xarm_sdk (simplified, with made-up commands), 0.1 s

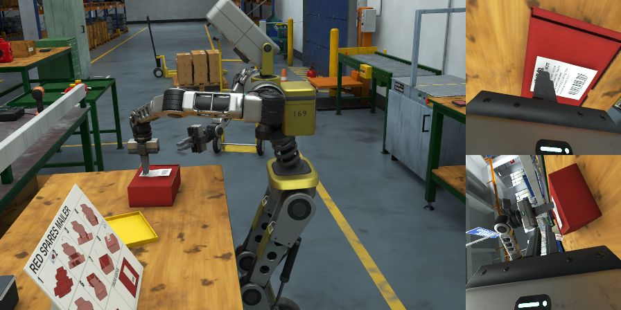R 369 -203 939, 67 74 -9, -14 1 -99, 10. L 495 -64 891, 0 -1 -100, -100 6 -1, 0. Base. Camera 201 1710 1514, -2 -95 -31, -100 3 -3
right.set_servo_cartesian([369.4, -203.1, 938.6, -95.1, 6.5, -42.7])
right.set_gripper_position(78)
left.set_servo_cartesian([495.5, -64.0, 891.3, -179.7, -0.4, -93.3])
left.set_gripper_position(0)
base.move(0.0, 0.0, 0.0)

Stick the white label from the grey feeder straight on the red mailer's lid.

right.set_servo_cartesian([369.5, -243.7, 946.0, -94.3, 4.4, -48.1])
right.set_gripper_position(310)
left.set_servo_cartesian([495.7, -63.1, 885.4, -179.9, -0.3, -93.3])
base.move(0.1, 0.0, 0.0)
